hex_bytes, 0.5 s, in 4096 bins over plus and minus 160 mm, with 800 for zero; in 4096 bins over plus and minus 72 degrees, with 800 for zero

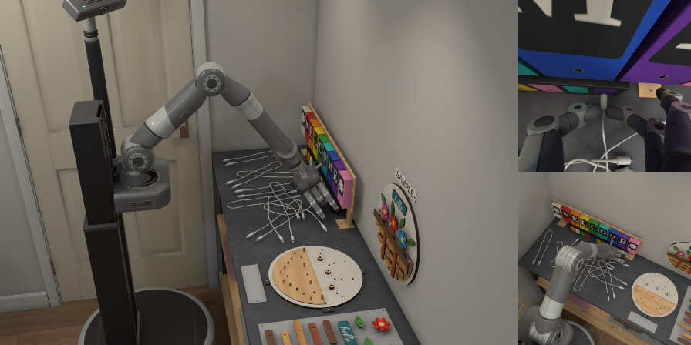R 247 1249 1913, 55 83 0, 15 -10 -98, 4, tips 0 -16 159, 30 95 176, 0 11 161, -30 95 176. Base. Camera 2144, 0 50 86, 100 1 0

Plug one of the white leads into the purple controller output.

7DE80B8097F48217FCEA48006D589A8008197F78009AF9008008197F1800800800
